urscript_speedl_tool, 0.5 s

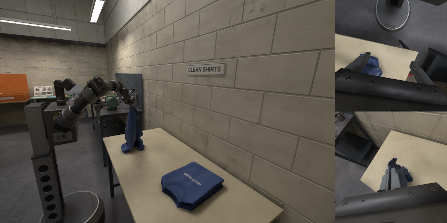R -324 292 1379, 16 75 64, 94 8 -33, 4. L -645 399 1377, 0 100 0, -49 0 87, 110. Base. Camera 722, 0 24 97, 100 -2 0

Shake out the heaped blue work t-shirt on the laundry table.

speedl(in_tool([0.140, -0.052, -0.134, 0.29, 0.57, -0.28]), a=5) # right
rq_move(242) # right
speedl(in_tool([0.000, 0.000, 0.000, 0.00, 0.00, 0.00]), a=5) # left
rq_move(0) # left
set_base([0.000, 0.000, 0.000])
